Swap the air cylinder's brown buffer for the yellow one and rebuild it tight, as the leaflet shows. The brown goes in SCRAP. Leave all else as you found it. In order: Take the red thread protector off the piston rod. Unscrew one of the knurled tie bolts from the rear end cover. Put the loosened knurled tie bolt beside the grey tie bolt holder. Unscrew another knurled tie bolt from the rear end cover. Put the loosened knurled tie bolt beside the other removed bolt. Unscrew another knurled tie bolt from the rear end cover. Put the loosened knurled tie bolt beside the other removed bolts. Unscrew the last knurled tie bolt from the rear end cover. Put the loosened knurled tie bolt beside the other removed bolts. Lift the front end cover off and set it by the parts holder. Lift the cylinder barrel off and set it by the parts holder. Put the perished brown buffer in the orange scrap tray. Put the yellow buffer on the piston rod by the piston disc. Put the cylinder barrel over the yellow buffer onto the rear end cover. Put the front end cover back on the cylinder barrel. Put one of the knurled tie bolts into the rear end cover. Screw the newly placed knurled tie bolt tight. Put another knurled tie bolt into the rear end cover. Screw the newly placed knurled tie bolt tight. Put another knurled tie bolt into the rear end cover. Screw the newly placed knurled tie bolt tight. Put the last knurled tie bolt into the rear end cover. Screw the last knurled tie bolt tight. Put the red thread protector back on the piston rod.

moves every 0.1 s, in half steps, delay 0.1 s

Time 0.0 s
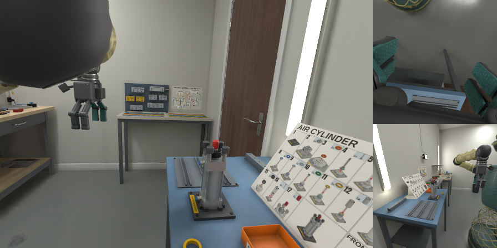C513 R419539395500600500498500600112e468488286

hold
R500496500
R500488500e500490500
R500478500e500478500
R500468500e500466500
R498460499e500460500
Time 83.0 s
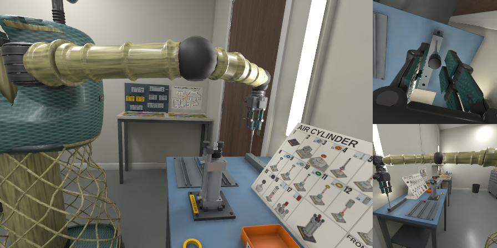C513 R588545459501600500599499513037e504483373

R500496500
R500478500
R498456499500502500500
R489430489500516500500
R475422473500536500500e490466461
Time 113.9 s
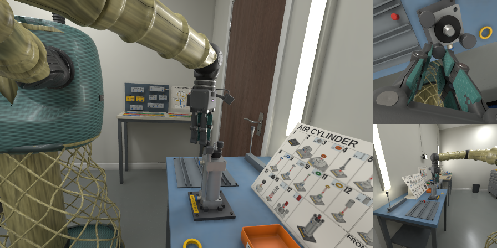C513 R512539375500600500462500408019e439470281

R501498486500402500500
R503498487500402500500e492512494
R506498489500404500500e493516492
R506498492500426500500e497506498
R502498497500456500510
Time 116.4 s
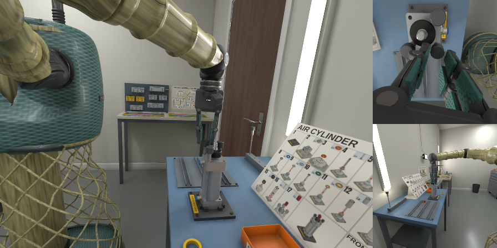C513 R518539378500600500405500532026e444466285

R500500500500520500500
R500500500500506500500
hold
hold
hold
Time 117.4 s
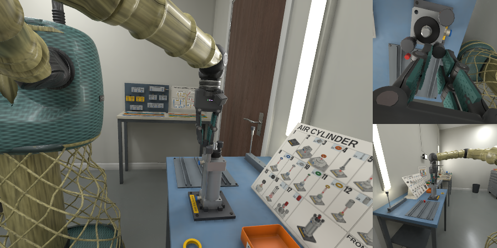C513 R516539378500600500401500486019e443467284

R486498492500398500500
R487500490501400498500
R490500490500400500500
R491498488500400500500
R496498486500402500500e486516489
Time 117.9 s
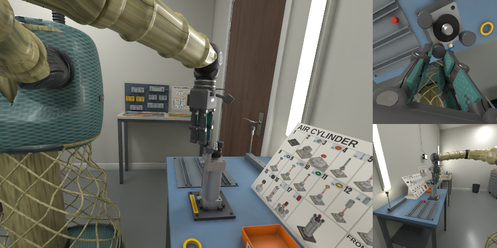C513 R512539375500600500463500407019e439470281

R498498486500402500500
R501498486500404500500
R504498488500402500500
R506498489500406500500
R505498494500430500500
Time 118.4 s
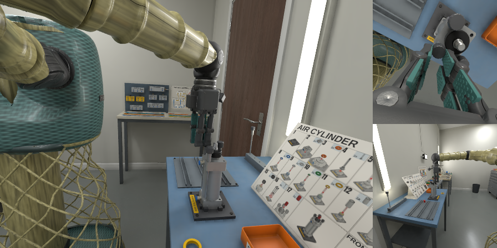C513 R513539371500600500551500414019e437472279

R504500498500458500510
R502498501500482500506
hold
hold
R499500502500504500500
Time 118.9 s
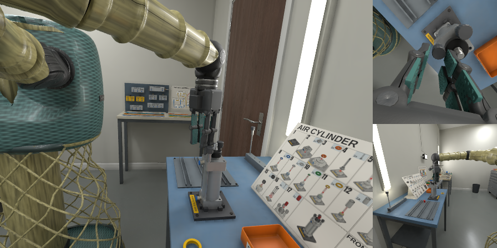C513 R513539370500600500567500426026e436472279

R495500506500536500500
R492500514500576500500e504504501
R492500517500594500500
R496500515500598500500
R500498516500598500500
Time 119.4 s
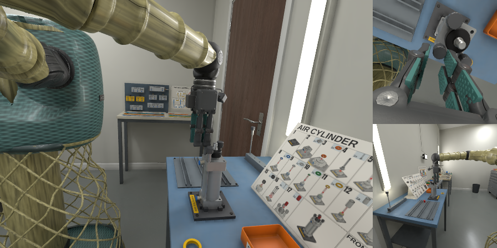C513 R512539373500600500508500400026e438472280

R502498517500598500500
R503500515500598500500
R506500515500598500500
R510498513500600500500e514492511
R513498510500604500500e514494511
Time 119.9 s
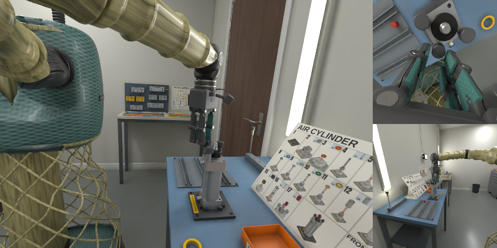C513 R513539377500600500431500428026e440469282

R512500507500604500500e513496510
R513500506500602500500e511494509
R515500504498602499500e509492507
R514498501498598499500e508492506
R510498500500574500500
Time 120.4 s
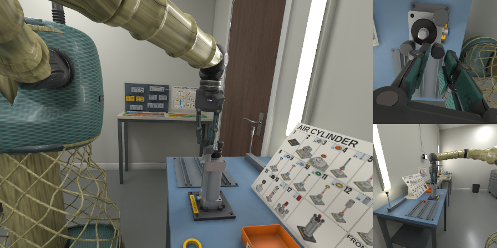C513 R517539378500600500401500516026e444467284

R506500499500546500486
R501500498500520500500
R499498502500506500500
hold
R498498503500496500500
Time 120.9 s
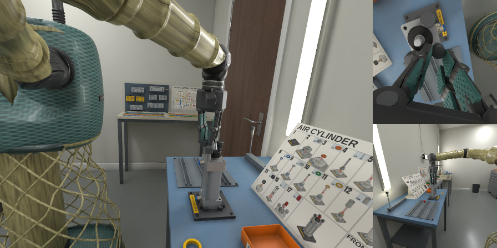C513 R519539378500600500411500546020e444466285

R493498502500464500500
R488498503500424500500
R483498502500402500500
R483498499500398500500
R484498498500398500500
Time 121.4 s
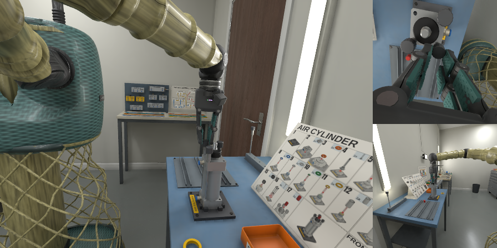C513 R516539378500600500402500480019e443467284

R487498494500398500500e486514486
R486498492500400500500e484518485
R489498489502400501500
R491498488502402501500
R494498488500404500500
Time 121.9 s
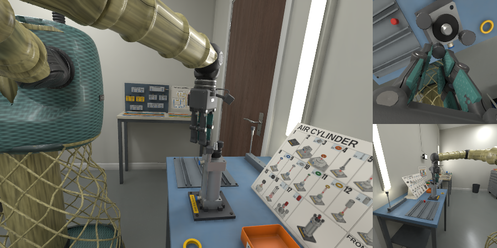C513 R512539376500600500452500412019e440470282

R497498488500402500500
R500498487500402500500
R503498487500402500500
R506498489500404500500e494512495
R506498492500424500500
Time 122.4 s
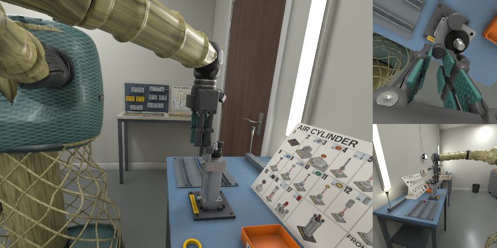C513 R512539371500600500541500409019e437471280

R502498497500454500510
R502498501500478500506
hold
hold
hold
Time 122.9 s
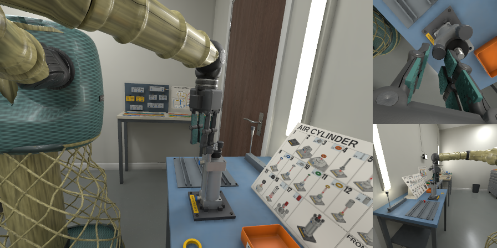C513 R513539371500600500567500426026e437472279

hold
hold
R505500509500514500500
R512500514500528500500
R514500514500532500500
R514498511500528500500
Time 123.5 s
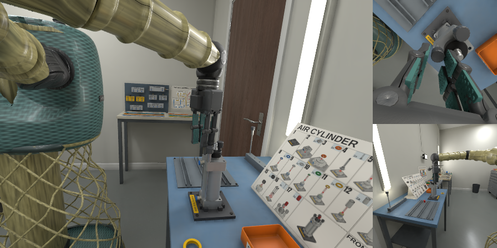C513 R514539372500600500559500419026e438471281

R508498506500518500500
R505498504501508498484
hold
hold
hold
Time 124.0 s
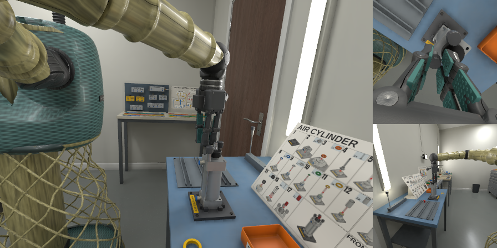C513 R517539373500600500547500412017e440470282

R499500502500494500500
R499500502500458500500
R499500502500420500500
R499498502500402500500e501508498
R499498502500402500500
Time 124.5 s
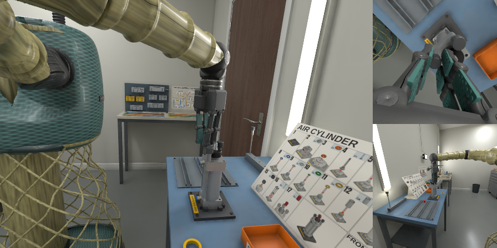C513 R517539373500600500572500430017e440470282

R499500502500428500500
R499498502500462500500
R499496502500484500500
R499492502
hold
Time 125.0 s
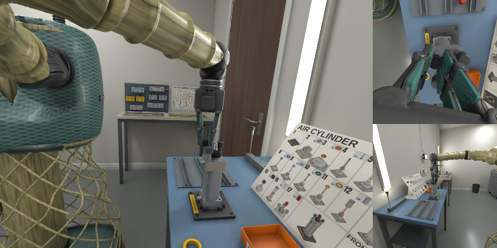C513 R517539373500600500598500478017e440471282

hold
hold
R499480502
R499460502
R499434502
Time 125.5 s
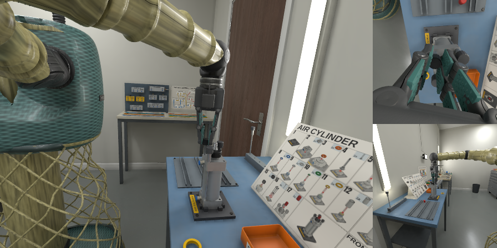C513 R517537373500600500598500478017e440471282

R499414502
R500400503
R500392503
R500390503e503470510
R502390504e507470513
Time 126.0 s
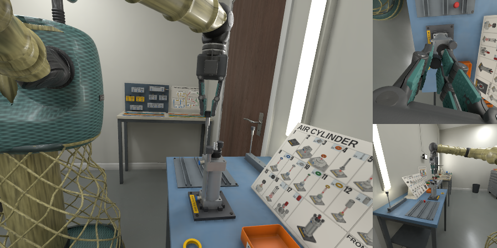C513 R516513373500600501598500478017e439464282

R514402518497498500500
R527416539497494500500
R545452566500490500500
R558486584500488500500
R563510588500488500500
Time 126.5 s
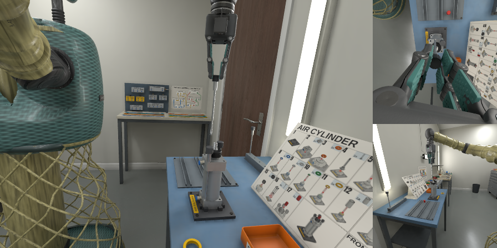C513 R522490381500600500598500483017e447452291

R566524588501488498500
R563536585501488498500
R558546581501488498500e568502569
R556552580501490498500e563510565
R558558579501490498500e560514565
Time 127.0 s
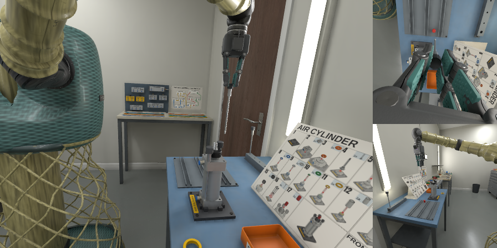C513 R540496404499600500600501494017e466446311

R556558577501490498500
R556558577500488497500
R556558577500488497500
R556558577501490498500
R556558577501490498500
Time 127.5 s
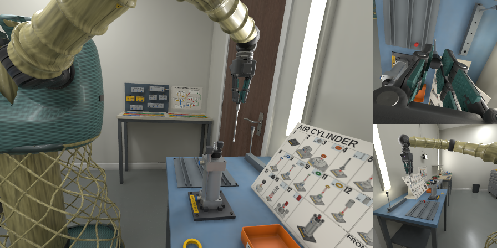C513 R555511425499600499600501504017e483450331

R557558576501490498500
R565558566501490498500
R571556556501492498500
R567548535
R559538516
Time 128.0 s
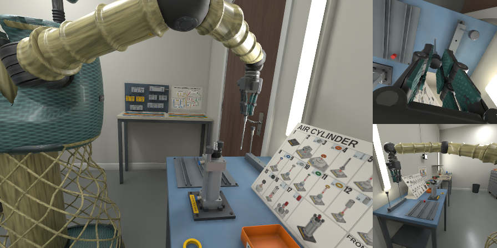C513 R573526444499600500599501513017e495458354

R540524504
R520514500500500497500
R508508499
R504506498
hold
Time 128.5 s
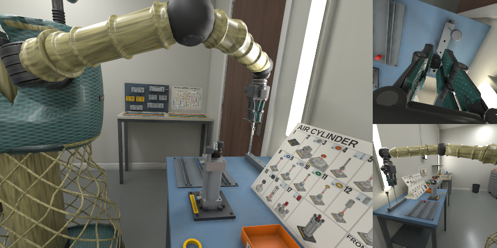C513 R582532447500600500599500514017e499462362

hold
hold
hold
R519502505
R537508508
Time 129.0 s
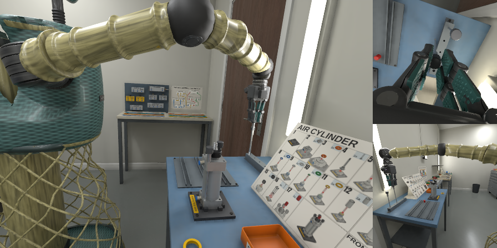C513 R583533446500600500599500513017e499463362

R538512510
R529514508
R515514504
R503514502
R500514500
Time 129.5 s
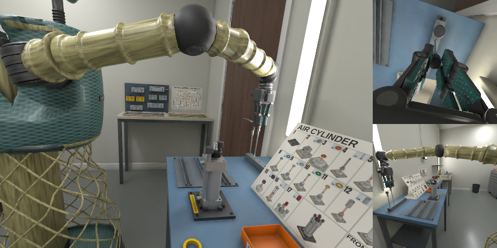C513 R591537448500600500599500513017e501466369

R500514500
hold
R499502502
hold
hold
R500510500
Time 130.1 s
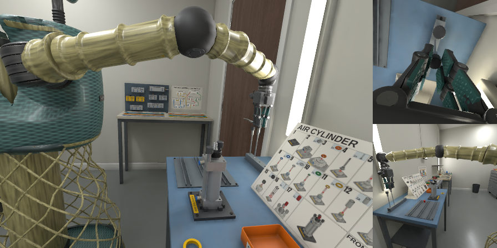C513 R591539448500600500599500513017e502468369

R498520499
R498524499
R496518499
R494512498
R492508497
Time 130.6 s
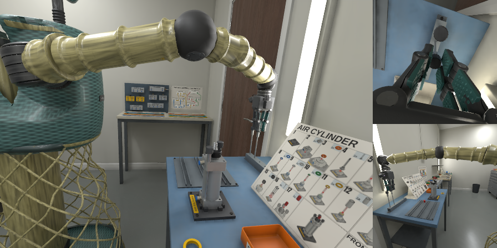C513 R590544448501600500599499513017e502470368

hold
R497502500
hold
hold
R497502500500500503519
hold
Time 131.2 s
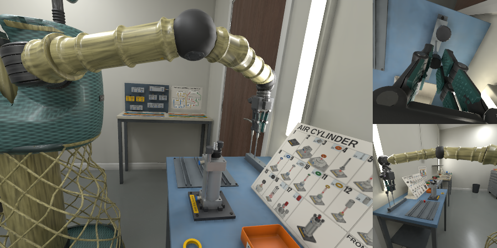C513 R590545447501600500599499513017e502470367

hold
hold
R499488502
R499470502
R494446495498504499500
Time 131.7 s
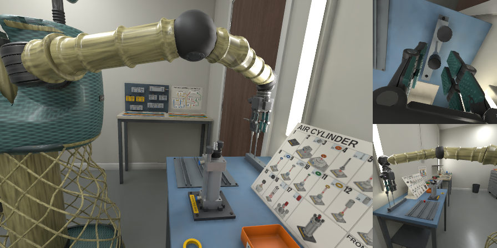C513 R589544447500600500599500513036e502469368

R485426483498514499500
R467430464500532500500
R446456439502552501500
R434480425499564502500
R429494419499568502500e458480401
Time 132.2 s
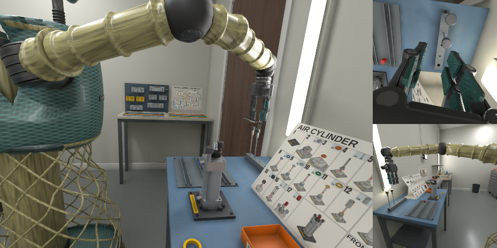C513 R580529437501600500599499483036e494458351

R428500420499570502500
R429500421500570503500
R429498421500570503500
R426500419499572502500
R428500420499570502500
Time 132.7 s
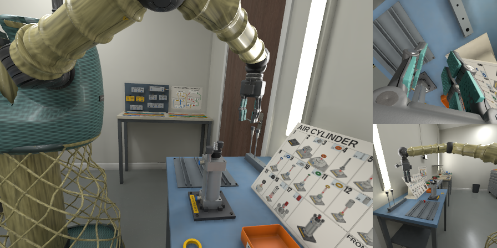C513 R561528416500600500568500426036e480453326

R428500420499570502500
R427500422500570500500
R428500420500570500500e430508417
R426500419500570503500
R428500420500570503500
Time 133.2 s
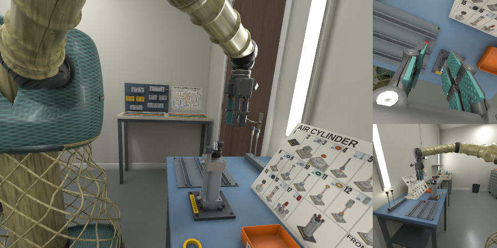C513 R543528396501600500514500401036e465452307

R429500421499570502500
R428500420499570502500
R428500420499570502500
R431500423499568502500
R444508438499554502500
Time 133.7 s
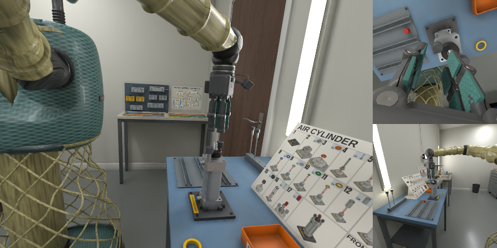C513 R522529372501600501445501417036e438461283

R466526463499534502500
R487530484499516502500
R497520498
R497510500
R497506500499500502500
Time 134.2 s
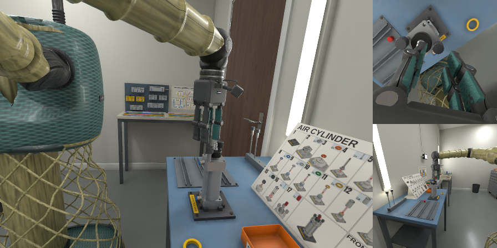C513 R515534365500600500428501431036e433466279

hold
hold
hold
hold
R498508503500500500490e503508500
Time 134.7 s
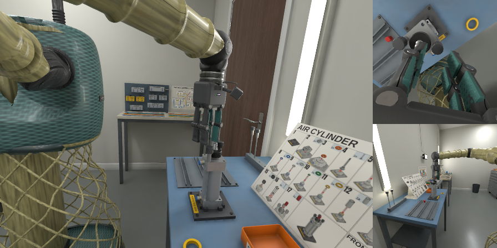C513 R515534365500600500428500431036e433465279

R498518503e502516497
R497524500e500510497
R497522500
R499512502
R500508503500500500486
